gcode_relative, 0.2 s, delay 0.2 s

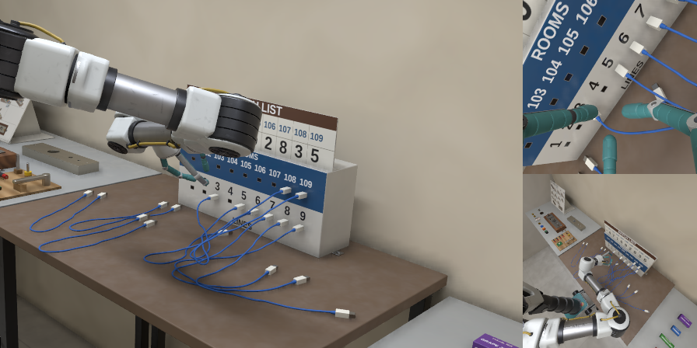R 612 -52 161, 75 6 -66, -66 -6 -75, 31, tips 0 -21 200, 19 11 200, -19 11 200. Base. Camera -512 -1253 646, 72 64 -28, 68 -73 7

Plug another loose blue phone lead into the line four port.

G91 G1 X-13.7 Y43.2 Z-13.1 A-0.4 B1.0 C0.7 S30.6
